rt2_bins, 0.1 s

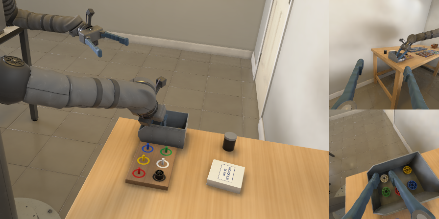R 667 -101 33, 20 61 -77, 95 -31 0, 29. L 474 247 154, 75 -66 -7, -66 -74 -12, 124. Camera 661 -1083 690, 3 85 -52, 100 2 8

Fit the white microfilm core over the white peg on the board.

0 128 128 127 128 128 128 195 128 128 128 128 128 128 0
